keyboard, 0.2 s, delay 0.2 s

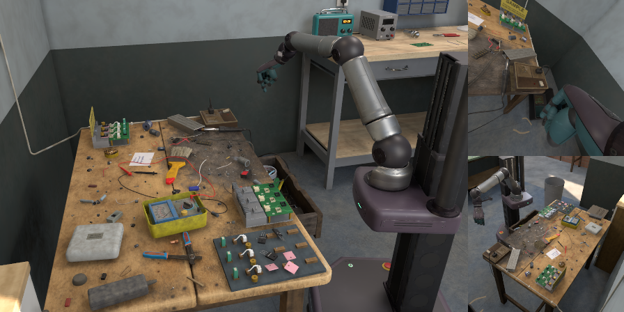R 129 554 1700, 1 100 -1, -90 1 43, 0, tips 21 44 80, 17 48 124, 6 44 74, -10 40 66, -22 39 60. Base. Camera 714, 0 46 89, 100 1 0

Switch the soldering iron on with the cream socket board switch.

> a24 f7 w12 e2
